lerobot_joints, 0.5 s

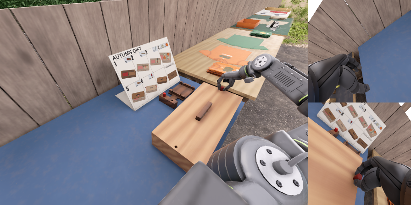R joints 103 117 -97 82 108 -61 -39, 291 -676 107, 5 0 -100, 100 -2 5, 9, tips 12 30 103, 21 51 105, 5 53 104, -9 36 47, -18 35 43. L joints 93 127 -72 139 82 -75 38, 281 458 192, 0 0 -100, -92 -40 0, 44, tips 13 -11 105, 17 -67 105, 3 -68 105, -11 -68 102, -24 -70 92. Torso joints 629. Base. Head -40 43. Camera 113 -53 505, 56 -47 -68, -64 -76 0
{"right_j1.pos": 102.8, "right_j2.pos": 116.6, "right_j3.pos": -96.6, "right_j4.pos": 81.9, "right_j5.pos": 107.6, "right_j6.pos": -61.1, "right_j7.pos": -39.0, "right_grip.pos": 11, "right_thumb_x.pos": 12.4, "right_thumb_y.pos": 30.1, "right_thumb_z.pos": 103.2, "right_index_x.pos": 20.6, "right_index_y.pos": 50.7, "right_index_z.pos": 104.5, "right_middle_x.pos": 5.1, "right_middle_y.pos": 52.8, "right_middle_z.pos": 104.2, "right_ring_x.pos": -8.6, "right_ring_y.pos": 36.0, "right_ring_z.pos": 47.2, "right_little_x.pos": -18.2, "right_little_y.pos": 35.2, "right_little_z.pos": 43.0, "left_j1.pos": 92.8, "left_j2.pos": 126.7, "left_j3.pos": -72.0, "left_j4.pos": 139.4, "left_j5.pos": 82.1, "left_j6.pos": -74.7, "left_j7.pos": 37.8, "left_grip.pos": 55, "left_thumb_x.pos": 12.7, "left_thumb_y.pos": -10.8, "left_thumb_z.pos": 104.5, "left_index_x.pos": 17.5, "left_index_y.pos": -67.4, "left_index_z.pos": 105.4, "left_middle_x.pos": 3.0, "left_middle_y.pos": -68.1, "left_middle_z.pos": 105.2, "left_ring_x.pos": -10.7, "left_ring_y.pos": -68.0, "left_ring_z.pos": 102.0, "left_little_x.pos": -23.6, "left_little_y.pos": -69.9, "left_little_z.pos": 92.1, "t1.pos": 628.5, "forward.pos": 0.0, "left.pos": 0.0, "turn_left.pos": 0.0, "pan.pos": -40.2, "tilt.pos": 42.9}

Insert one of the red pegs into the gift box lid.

{"right_j1.pos": 103.2, "right_j2.pos": 116.3, "right_j3.pos": -99.2, "right_j4.pos": 81.3, "right_j5.pos": 108.4, "right_j6.pos": -59.2, "right_j7.pos": -40.2, "right_grip.pos": 0, "right_thumb_x.pos": 15.9, "right_thumb_y.pos": 51.2, "right_thumb_z.pos": 93.9, "right_index_x.pos": 18.4, "right_index_y.pos": 41.1, "right_index_z.pos": 101.1, "right_middle_x.pos": 4.3, "right_middle_y.pos": 42.0, "right_middle_z.pos": 99.6, "right_ring_x.pos": -8.7, "right_ring_y.pos": 36.3, "right_ring_z.pos": 47.0, "right_little_x.pos": -17.9, "right_little_y.pos": 35.2, "right_little_z.pos": 43.0, "left_j1.pos": 92.7, "left_j2.pos": 126.3, "left_j3.pos": -71.6, "left_j4.pos": 139.5, "left_j5.pos": 82.1, "left_j6.pos": -75.0, "left_j7.pos": 38.2, "left_grip.pos": 55, "left_thumb_x.pos": 12.8, "left_thumb_y.pos": -10.6, "left_thumb_z.pos": 104.5, "left_index_x.pos": 17.4, "left_index_y.pos": -67.2, "left_index_z.pos": 105.4, "left_middle_x.pos": 3.0, "left_middle_y.pos": -67.8, "left_middle_z.pos": 105.2, "left_ring_x.pos": -10.7, "left_ring_y.pos": -68.1, "left_ring_z.pos": 102.0, "left_little_x.pos": -23.5, "left_little_y.pos": -69.9, "left_little_z.pos": 92.1, "t1.pos": 627.6, "forward.pos": -0.1, "left.pos": -0.1, "turn_left.pos": 0.0, "pan.pos": -40.1, "tilt.pos": 42.9}
